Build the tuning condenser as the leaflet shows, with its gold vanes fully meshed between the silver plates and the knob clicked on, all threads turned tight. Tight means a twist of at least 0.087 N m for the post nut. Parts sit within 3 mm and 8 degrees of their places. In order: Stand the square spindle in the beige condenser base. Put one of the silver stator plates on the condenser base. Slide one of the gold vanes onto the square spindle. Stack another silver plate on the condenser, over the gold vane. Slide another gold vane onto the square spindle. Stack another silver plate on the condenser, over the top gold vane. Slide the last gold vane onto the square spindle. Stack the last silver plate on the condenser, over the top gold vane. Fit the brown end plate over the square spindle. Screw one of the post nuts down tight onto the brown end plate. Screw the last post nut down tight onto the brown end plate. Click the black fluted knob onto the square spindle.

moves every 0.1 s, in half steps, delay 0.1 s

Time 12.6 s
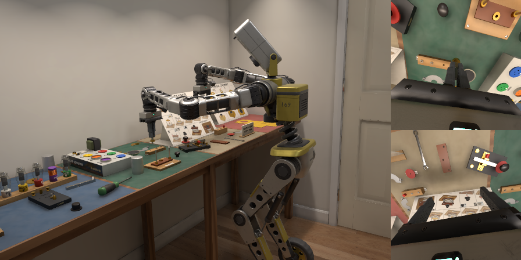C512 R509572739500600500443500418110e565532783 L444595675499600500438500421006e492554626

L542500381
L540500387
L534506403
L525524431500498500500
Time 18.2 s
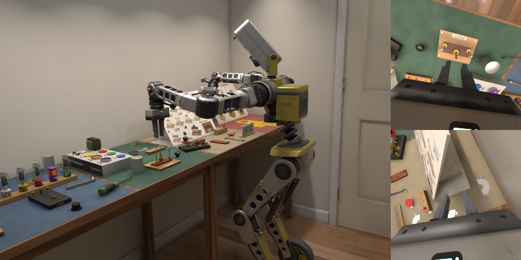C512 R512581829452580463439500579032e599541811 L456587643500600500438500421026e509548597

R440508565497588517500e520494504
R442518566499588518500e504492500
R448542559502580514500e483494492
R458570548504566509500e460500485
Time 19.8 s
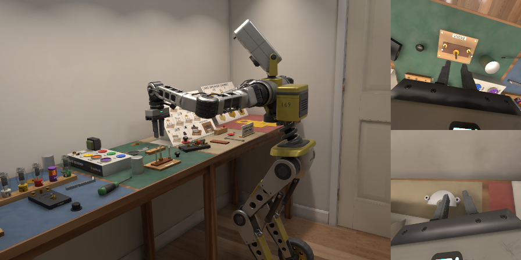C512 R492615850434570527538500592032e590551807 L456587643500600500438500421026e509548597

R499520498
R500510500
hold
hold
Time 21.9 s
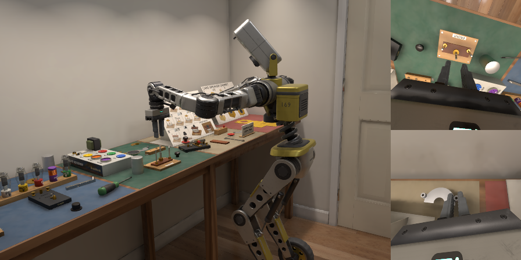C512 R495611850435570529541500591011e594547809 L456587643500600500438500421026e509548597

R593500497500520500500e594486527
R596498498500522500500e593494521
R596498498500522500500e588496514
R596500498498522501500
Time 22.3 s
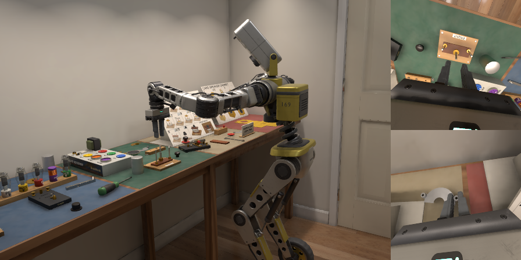C512 R515611850440570538553499585011e612543815 L456587643500600500438500421026e509548597

R596500498498522501500
R598502497500522500500
R598500497502522499500
R594500499500522500500
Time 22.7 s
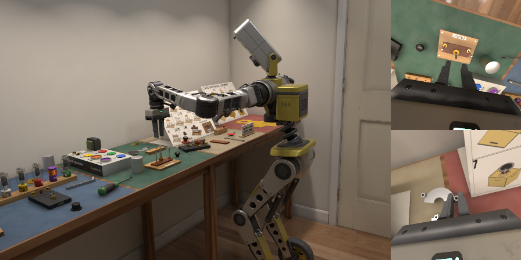C512 R536611849446570547566500575011e631544816 L456587643500600500438500421026e509548597

R582506497500520500500
R567512498499516498500
R541520499499510498500
R520526500
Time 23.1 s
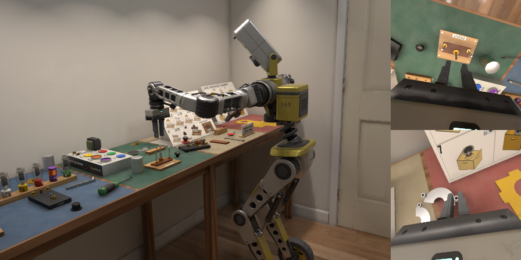C512 R553612849454570555576500565011e645546813 L456587643500600500438500421026e509548597

R506528499
R503524501e491500504
R500514500
R500504500500500500521
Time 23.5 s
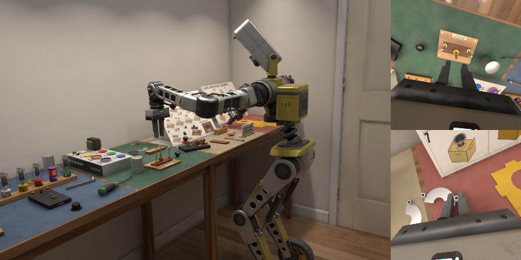C512 R556618849455570555577500563011e645547813 L456587643500600500438500421026e509548597

hold
hold
hold
R500496500
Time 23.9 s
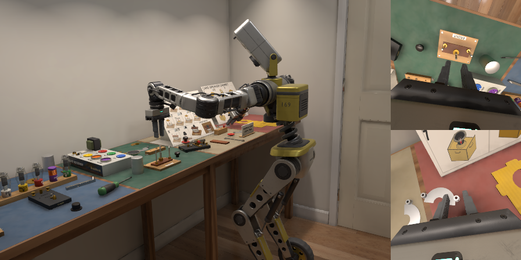C512 R556618849455570555577500563032e645547813 L456587643500600500438500421026e509548597

R500478500
R500458500
R500448500
R500452500
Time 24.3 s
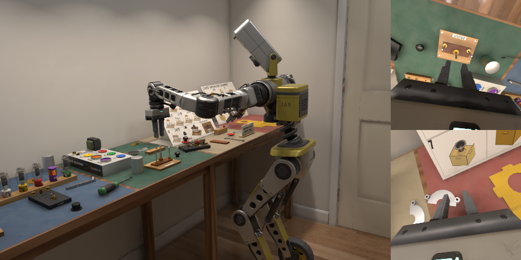C512 R556612848455570555577500563032e647546813 L456587643500600500438500421026e509548597

R500470500
hold
hold
hold
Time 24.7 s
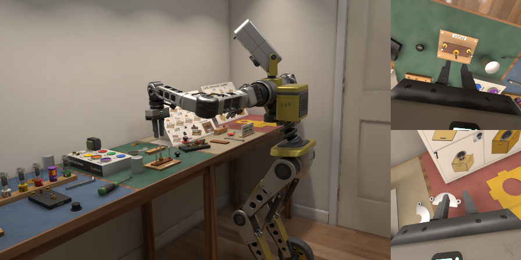C512 R556607849455570555577500563032e649545812 L456587643500600500438500421026e509548597

R493492499493506494540
R486486498483512488540
R469486495478520486540
R456494491475528485540e411470517
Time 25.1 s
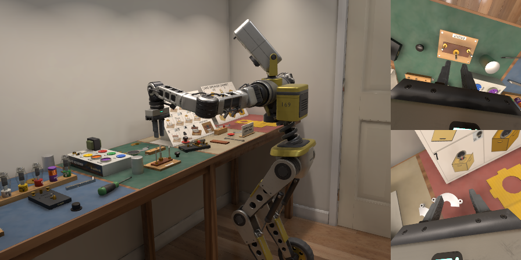C512 R554605848462577552581500558072e646544813 L456587643500600500438500421026e509548597

R456516490476530487538
R464534493476526487500
R481544493476516487500
R495536494477506489500
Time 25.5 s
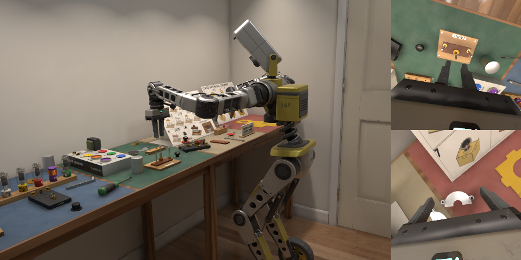C512 R546610846480588543591500541110e627540816 L456587643500600500438500421026e509548597

R502522495476500491500
R502508495476500491500
R504504494475500489500
R503502492475500489500
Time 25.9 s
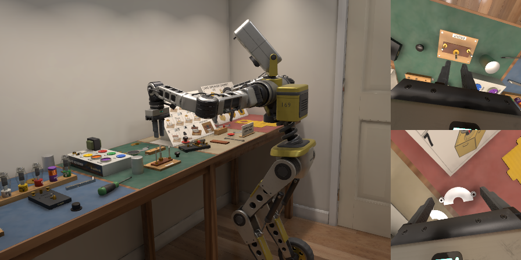C512 R546614845488596527592500540110e621541816 L456587643500600500438500421026e509548598

R502502495475500489500
R502500495475498489500
R504500494475500489500
R504500494478500490500
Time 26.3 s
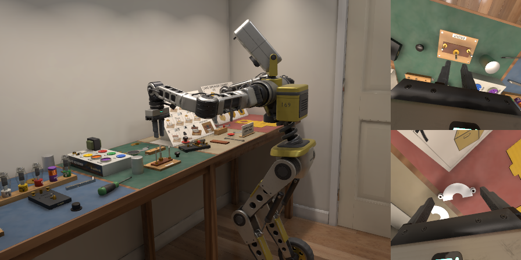C512 R546614844496600508591501541110e615542815 L456587643500600500438500421026e509548598

R500500496487500495500
R499502498497500497500
hold
hold
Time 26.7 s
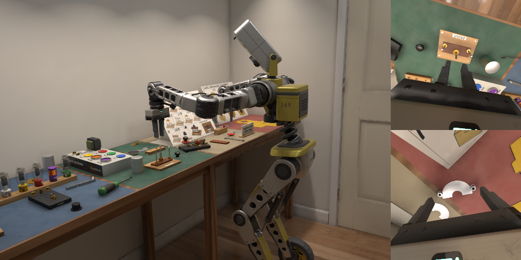C512 R547614843500600500591500540110e611544815 L456587643500600500438500421026e509548598

R501510502500502500500
R502520504500504500500
R501526502
R501524502500502500500
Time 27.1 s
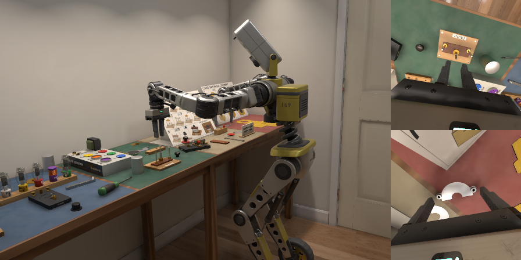C512 R547617843500600500592500539110e611544815 L456587643500600500438500421026e509548598

R501518502
R500510500500500500482
hold
hold
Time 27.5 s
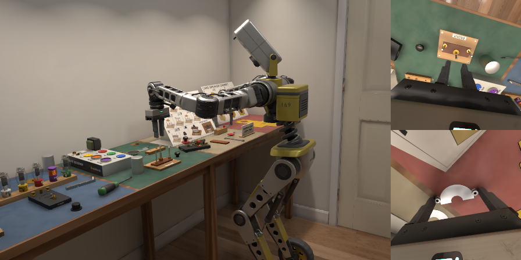C512 R547620844500600500592500538100e610546815 L456587643500600500438500421026e509548598

hold
R500498500
R500484500
R501462502500500500490
R501426502
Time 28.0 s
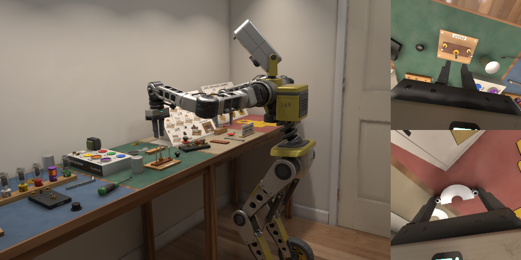C512 R547618843500600500592500538100e610546815 L456587643500600500438500421026e509548598

R500396500e506450499
R497382499e505446496
R499388498
R500416500
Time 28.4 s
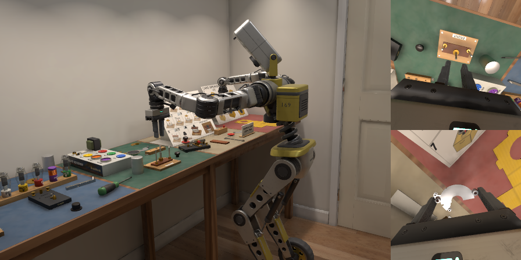C512 R547596844500600500592500538100e613537814 L456587643500600500438500421026e509548598

R500446500
R500476500
R500492500
hold
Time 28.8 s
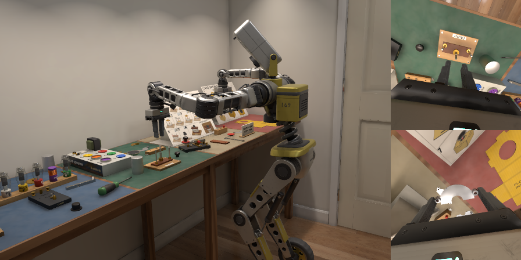C512 R547586844500600500592500539100e613532814 L456587643500600500438500421026e509548598

hold
R511500495
R527502487
R550502479
R564502473
